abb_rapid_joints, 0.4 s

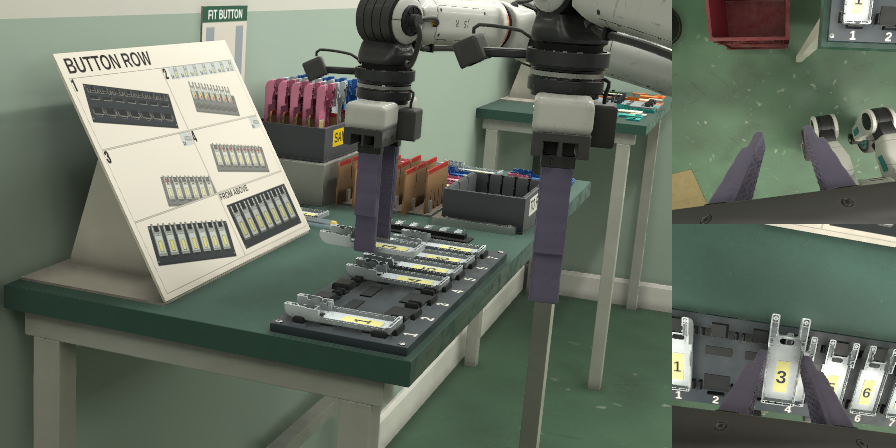R joints 103 8 -95 66 -78 92 -112, 527 -19 67, 0 -1 -100, -17 -98 1, 44. L joints 140 70 -117 126 -65 97 -126, 327 297 122, 0 0 -100, 0 -100 0, 51. Torso joints 220. Base. Camera 346 1271 379, 17 -96 -22, -98 -19 6
T_ROB_R: MoveAbsJ [102.5,7.6,-94.9,66.4,-77.7,92.3,-111.6], vmax, fine, tool0;
T_ROB_R: g_MoveTo 44.5;
T_ROB_L: MoveAbsJ [139.5,69.6,-116.6,125.6,-65.0,97.5,-126.1], vmax, fine, tool0;
T_ROB_L: g_MoveTo 51.5;
Set_torso [220.3];
Set_base [0.0,0.0,0.0];

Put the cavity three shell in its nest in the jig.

T_ROB_R: MoveAbsJ [100.8,2.9,-95.0,66.6,-78.3,90.2,-106.3], vmax, fine, tool0;
T_ROB_R: g_MoveTo 38.4;
Set_base [0.0,-0.1,0.0];
